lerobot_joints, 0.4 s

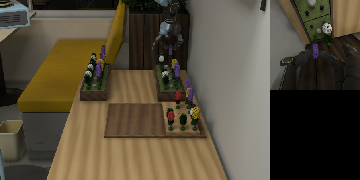R joints 22 76 33 60 -23 37 -130, 983 -27 168, 25 26 -93, -66 75 3, 19, tips 0 -22 175, 30 96 176, 0 21 177, -30 94 176. Torso joints 748. Base. Camera -223 -1707 780, 46 80 -39, 87 -50 0
{"j1.pos": 22.1, "j2.pos": 76.5, "j3.pos": 33.3, "j4.pos": 59.9, "j5.pos": -22.9, "j6.pos": 37.4, "j7.pos": -130.2, "grip.pos": 13, "thumb_x.pos": 0.0, "thumb_y.pos": -21.6, "thumb_z.pos": 175.1, "index_x.pos": 30.3, "index_y.pos": 95.6, "index_z.pos": 175.9, "middle_x.pos": 0.0, "middle_y.pos": 21.0, "middle_z.pos": 177.4, "ring_x.pos": -30.3, "ring_y.pos": 94.4, "ring_z.pos": 176.3, "t1.pos": 747.9, "forward.pos": 0.0, "left.pos": 0.0, "turn_left.pos": 0.0}

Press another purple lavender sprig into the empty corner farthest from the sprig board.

{"j1.pos": 22.1, "j2.pos": 76.2, "j3.pos": 33.2, "j4.pos": 60.2, "j5.pos": -22.8, "j6.pos": 37.7, "j7.pos": -130.1, "grip.pos": 3, "thumb_x.pos": 0.0, "thumb_y.pos": -19.6, "thumb_z.pos": 175.1, "index_x.pos": 30.3, "index_y.pos": 95.2, "index_z.pos": 176.0, "middle_x.pos": 0.0, "middle_y.pos": 15.9, "middle_z.pos": 176.2, "ring_x.pos": -30.3, "ring_y.pos": 94.1, "ring_z.pos": 176.4, "t1.pos": 747.5, "forward.pos": 0.0, "left.pos": 0.0, "turn_left.pos": 0.0}
